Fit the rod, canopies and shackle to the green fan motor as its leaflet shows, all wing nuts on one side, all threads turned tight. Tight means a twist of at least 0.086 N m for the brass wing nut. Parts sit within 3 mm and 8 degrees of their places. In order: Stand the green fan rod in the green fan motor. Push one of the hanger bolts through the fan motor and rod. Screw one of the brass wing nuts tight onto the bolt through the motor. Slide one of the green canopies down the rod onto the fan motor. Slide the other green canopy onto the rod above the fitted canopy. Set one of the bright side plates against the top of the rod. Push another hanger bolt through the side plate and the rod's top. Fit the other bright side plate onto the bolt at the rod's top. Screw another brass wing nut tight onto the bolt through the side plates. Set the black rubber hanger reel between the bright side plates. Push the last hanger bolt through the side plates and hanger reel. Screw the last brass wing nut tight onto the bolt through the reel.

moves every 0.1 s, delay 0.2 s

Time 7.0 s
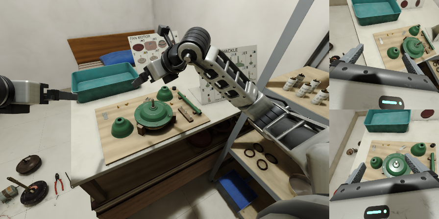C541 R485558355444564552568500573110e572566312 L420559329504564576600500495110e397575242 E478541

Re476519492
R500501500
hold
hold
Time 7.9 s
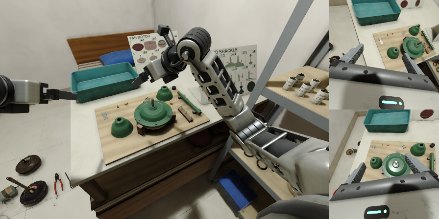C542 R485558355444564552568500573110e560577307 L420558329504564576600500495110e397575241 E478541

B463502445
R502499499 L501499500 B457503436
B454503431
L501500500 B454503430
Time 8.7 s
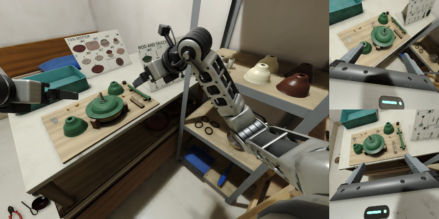C541 R485558356444564553568500573110e560577308 L420558330504564576600500495110e397575242 E478541

L498501500 B488501481
R497501501 B501500490
R497501501 L498501501 B515500483
B528499466
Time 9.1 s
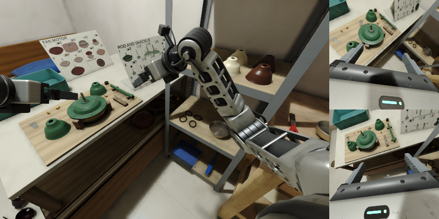C541 R485558356444564553568500573110e560577308 L420558329504564577600500495110e397575242 E478541

R501501503 B539498450
R502501502 L501501502 B546497440
B548497437
L501500501 B545498441
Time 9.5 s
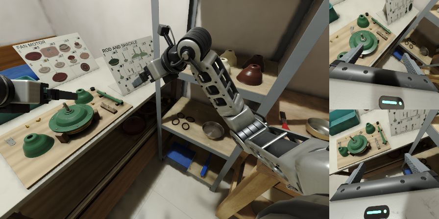C541 R485558356444564553568500573110e559577307 L420558329504564577600500495110e397575237 E478541

B537498451
B525499466
L500499498 B511499485
R499498498500500500500 L499499496 B506500504
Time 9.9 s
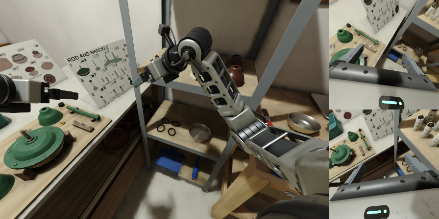C542 R485558355444564552568500573110e560577307 L420559330504565576600500495110e397575239 E478541

B511500521
B523501535
R497502502 L498502503 B533502548
L498501501 B542502558
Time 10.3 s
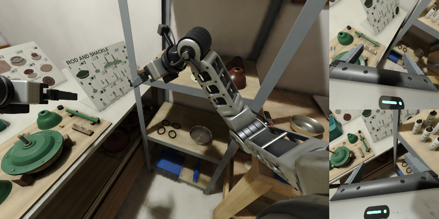C541 R485558356444564552568500573110e561577307 L420558329504564577600500495110e397575243 E478541

B547503566
B551503571
R499501501 B552503574
L499500500 B551503573
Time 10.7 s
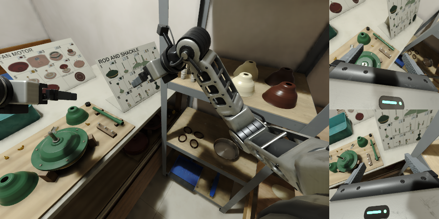C541 R484558355444564552568500573110e563577304 L419558329504564576600500495110e398575242 E478541

B547503568
B542503560
B535502549
R501499499 B526501537
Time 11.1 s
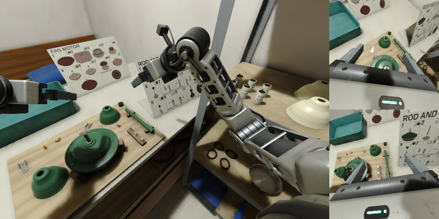C541 R484558356444564552568500573110e563576304 L420558329504564576600500495110e398575241 E478541

R502499499 L502499500 B516500523
hold
R503499499 L502499500
hold
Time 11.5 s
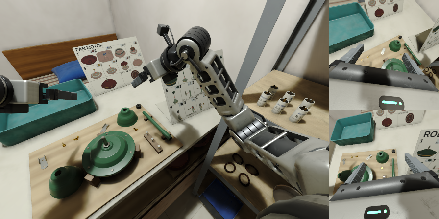C541 R485558356444564552568500573110e560576307 L420558329504564576600500495110e397575241 E478541

hold
hold
hold
hold
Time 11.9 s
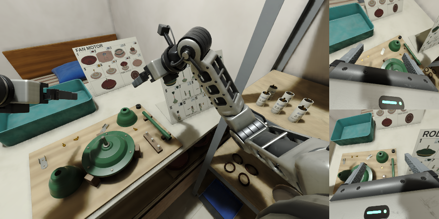C541 R485558356444564552568500573110e560577308 L420558329504564576600500495110e397575242 E478541

E503501
E522505
E552512
E583520
E600524
E596523
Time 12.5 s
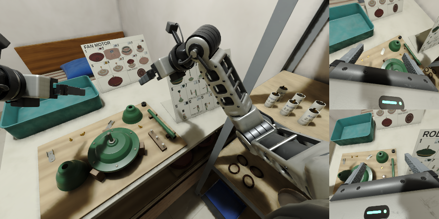C542 R495558357448564557574500568110e566576303 L428558335510564576599500487110e398574250 E482542

E571517
hold
hold
hold
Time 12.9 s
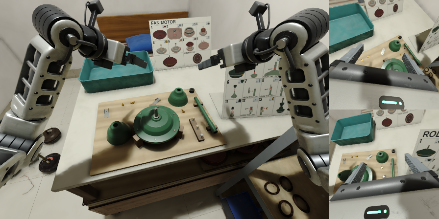C548 R546556349474564572594500534110e591574272 L476556356538564566586500450110e415572288 E505548

hold
hold
hold
R502498503 L502502499500501501460
R509488516 L514511496497505505460
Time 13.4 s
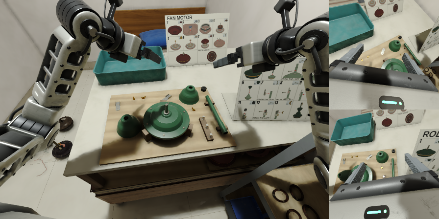C549 R553555346478564574596500528110e593574267 L483555357542564564583500445110e419572294 E508549

R517477530 L526522493494509509460
R521472538 L531527492493511511460
R519473536 L532527491493512511460
R511482521 L531527491492512511486
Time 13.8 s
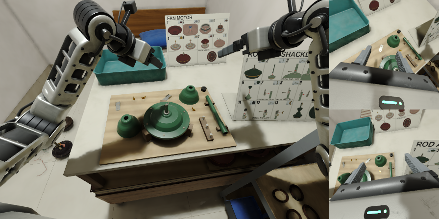C549 R558549355478564573596500528110e593569271 L491562355541572556578504437055e422571295 E508549

R504493507 L531527491492512511500
L531526490493512511500
L531526490493512511500
L530526491493511511500e531496506
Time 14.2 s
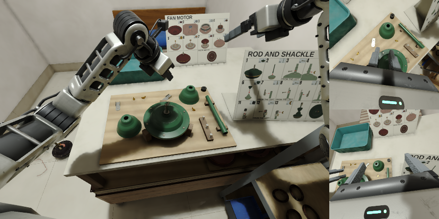C549 R562542363478564573596500528110e593560278 L506575350536585539562509422026e434569301 E508549

L530526491493511511500
L530526490493512511500
L530526491493512511500
L530526491493512511500
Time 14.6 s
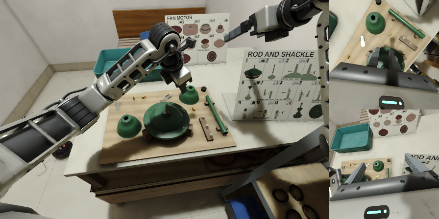C549 R562543363478564574596500528110e593561277 L517585347528593525548509413026e444567302 E508549

L530525491493512511500
L530525491493511510500
L529525492493511510500
L527523492493510510500
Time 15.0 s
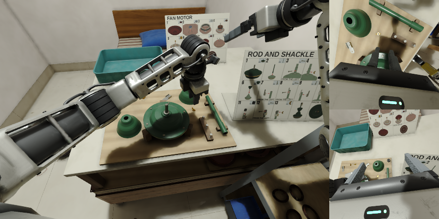C549 R562543363479564574596500528110e593561277 L530596343515598511531506405026e459562304 E508549

L524521493494510509500
L517515495496507506500
L507507498498503503500
hold
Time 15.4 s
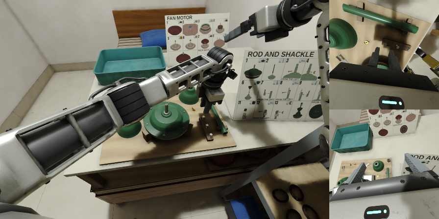C549 R562543363478564574596500528110e592561277 L542606339501600500514499401026e482552299 E508549

hold
hold
L500514500500500501500
L499526500
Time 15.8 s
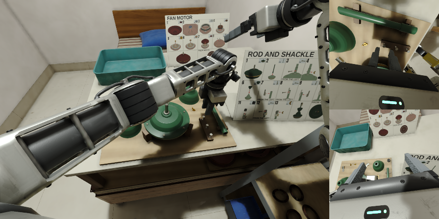C549 R562543363478564574596500528110e593561277 L542607339500600499514499401026e483551298 E508549

L499526500500500502500
L500518500
L501509499
L500503500
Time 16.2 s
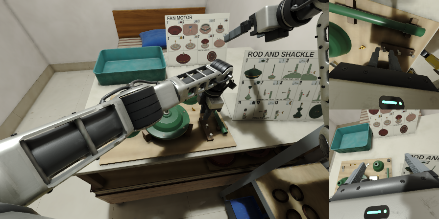C549 R562543363478564574596500528110e593561277 L542616339498600499514499401026e486552296 E508549

hold
hold
R500500500500500500460 L500500500501500500474
R500500500500500500460
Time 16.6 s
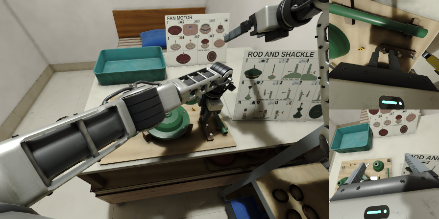C549 R562543363478564574596500528110e593561277 L542617339498600499514499401026e488552295 E508549

R500500500500500500460 L500500500500500500500
R500500500500500500465 L500500500
hold
hold
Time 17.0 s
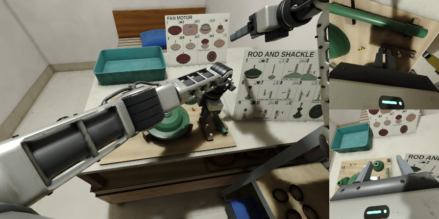C549 R562543363478564574596500528053e593561277 L542617339498600500514500401009e487553295 E508549

L499497500
L494481503500498500500
L487464506500495500500
L477458511500490500500
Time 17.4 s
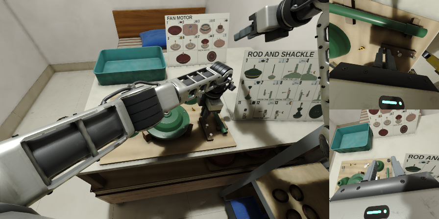C549 R562543363478564574596500528040e593561277 L542616339498600500514500401009e487553295 E508549

R500504500 L470460514499488500500
R499520496499501500500 L467462516499487500500
R498538492497502499500e499524485 L467463515500486500500
R498547490496503499500 L467463515500486501500
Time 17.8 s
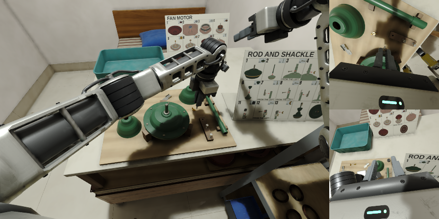C549 R562544363478564574596500528040e593561277 L532598344499600499528500404009e475552303 E508549

R497548490497503499500 L470466514500488501500
R497548490497503499500 L481479509500492500500e486488508
R497548490496503500500 L493493503
R498548490496503500500
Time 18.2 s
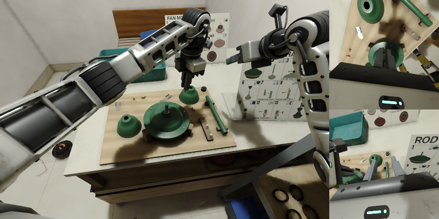C549 R561566358483568571597500524040e593574267 L518583351499600499547500412009e463546309 E508549

R498548489497503499500
R497547489497503499500e495519479
R497547490497503499500e493518480
R497548490496503499500
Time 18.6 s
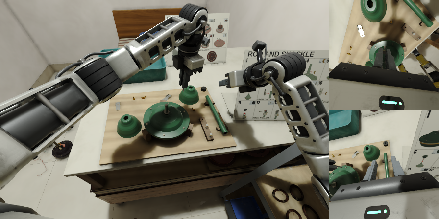C549 R560587353487572568598500519040e592582258 L518583351498600499547500412009e463545309 E508549

R497548490496503499500
R497545490497503500500
R498540491497502500500
R499524495
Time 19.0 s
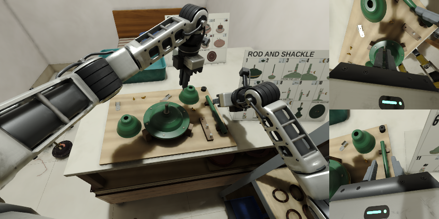C549 R558605350490575565599500515040e590587252 L518583351498600499547500412009e463545309 E508549

hold
hold
hold
hold
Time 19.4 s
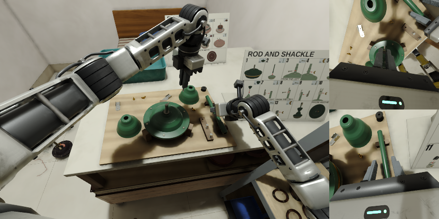C549 R558613348491577564599500514040e589589248 L518583351498600499547500412009e463545309 E508549

R499509508
R498519515
R498520516
R499514511
R499506506
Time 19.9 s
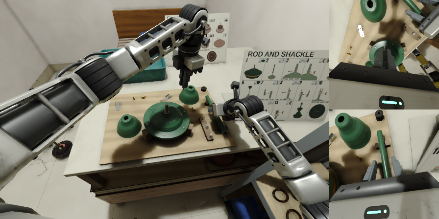C549 R557619352491577563599500514040e587590250 L518583351498600499547500412009e463545309 E508549

R500502502
hold
hold
hold
hold
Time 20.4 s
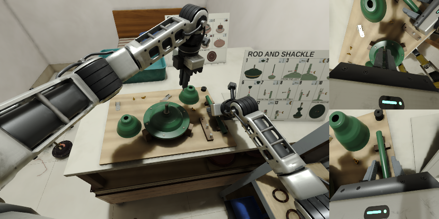C549 R557621354491577564599500514040e585590252 L518583351498600499547500412009e463545309 E508549

R500500500500501500460
hold
hold
hold
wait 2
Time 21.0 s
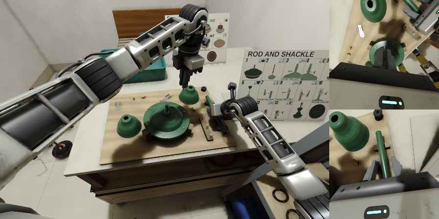C549 R557621354491577564599500513040e585590252 L518583351498600499547500412009e463545309 E508549

hold
hold
R500492500 L497501499501501496500
R500479500 L492503496503502490500e467513503
R495466502503498500500 L487504494505503485500e453520501
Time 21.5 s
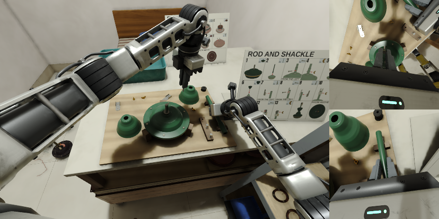C549 R557621354491577564599500513017e585590252 L518583351499600499547500412009e463545309 E508549

R487462505507495501500 L486504492505503483500
R481466508511493502500 L487504492505503483500
R476473510514491503500 L487503492505503484500
R472479510515490504500 L486502492505503484500
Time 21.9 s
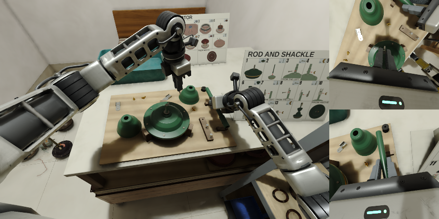C549 R554607356487572568598500518017e586588253 L513585348521598506543496410009e446554309 E508549

R472481510515489504500 L486502492505503483500
R472481510515489504500 L487503492505503483500
R472480510516490504500 L487503492505503484500
R473480509516490503500 L486502492505503484500
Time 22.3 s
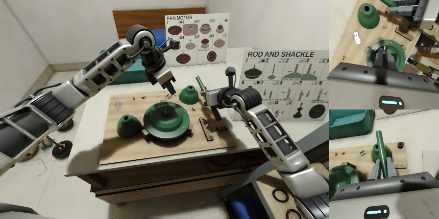C549 R542598360473555579595500533017e585589253 L507585345545589512538494408009e429564302 E508549

R473480508515490503500 L486501492505503483500
R473480508515490504500 L486501492505504483500
R473479507515491504500 L486501492505504484500
R474479505516491504500 L486501492506503484500
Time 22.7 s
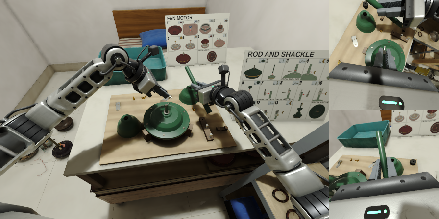C549 R530590364458533584589495546017e584589254 L501586341565574516532492405009e415571292 E508549

R473478503516491504500 L485501492506503483500
R475478501516492505500 L485501491505503483500
R475476499516494506500 L485501491505503483500
R477476495517495507500 L485500491505503484500
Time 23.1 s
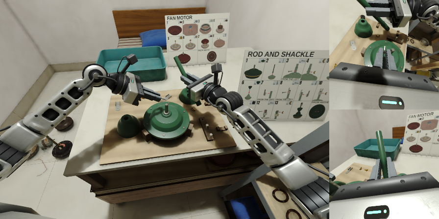C549 R519581366446511583582488555017e584587258 L494587338582554517525493403009e404577278 E508549

R477474490517496508500 L484500491505503484500
R480474486516498508500 L484500492506503484500
R481474481515500510500 L485500491506503483500
R485474476515502511500 L485501491506503483500
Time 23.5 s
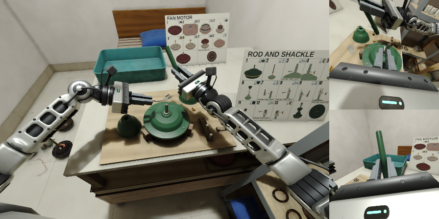C549 R509570364440484579580483557017e583585261 L487587334593532517520495402009e399581266 E508549

R489474471513505512500 L486502491506504483500
R493475468512507513500 L493504493505503486500
R495476467511508514500 L503507496503502491500
R497478466510508514500 L508508499501501496500
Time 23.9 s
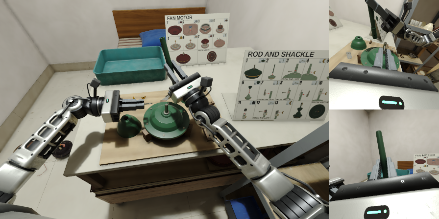C549 R503560353449459576585486550017e574593255 L481587331599506514514499401009e402587255 E508549

R497479465510508514500e476512475 L506504500
R497488470509506511500e488506484
R498503482506504507500e498502493
R499510492503502503500e503500498
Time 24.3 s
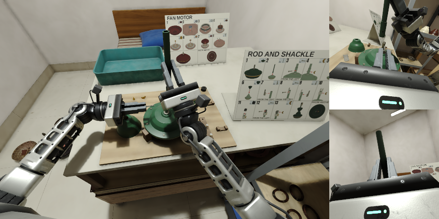C549 R501550338468439573592497538017e561600242 L483589330599500513513500401009e407591254 E508549

R500507497
hold
hold
hold
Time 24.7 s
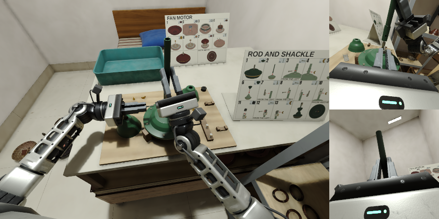C549 R501553334473435571594499535017e561601240 L483589330599500513513500401009e407591254 E508549

R500500500500504501500
R500501500499507501500
R500502500499506501500
R500500500
hold
